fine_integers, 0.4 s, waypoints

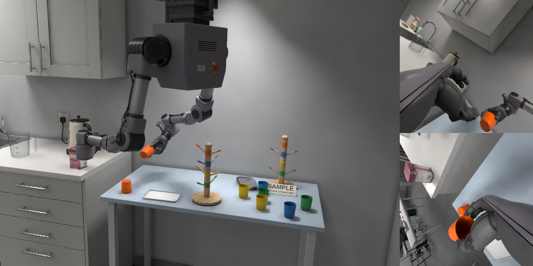R 450 -182 1018, -34 94 -9, 50 10 -86, 51, tips 15 13 124, 23 80 125, 5 80 125, -12 42 56, -28 39 51. L 454 92 1118, -3 -98 -17, -98 6 -16, 59, tips 15 -10 124, 24 -83 125, 5 -84 125, -11 -40 66, -27 -37 59. Base. Camera -996 1169 1568, 61 -76 -22, -78 -63 3
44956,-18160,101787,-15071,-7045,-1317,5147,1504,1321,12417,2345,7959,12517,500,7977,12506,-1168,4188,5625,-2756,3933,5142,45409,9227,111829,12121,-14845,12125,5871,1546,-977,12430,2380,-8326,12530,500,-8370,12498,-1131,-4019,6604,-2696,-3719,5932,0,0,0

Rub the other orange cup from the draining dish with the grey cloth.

43060,-22857,98335,-15829,-12201,-1937,3692,1610,2759,12255,2251,7125,12437,500,7141,12327,-1155,4192,5617,-2733,3941,5135,45391,9218,111817,12121,-14844,12125,5879,1539,-938,12391,2387,-8309,12529,500,-8388,12542,-1148,-4033,6598,-2735,-3759,5874,-2,3,0
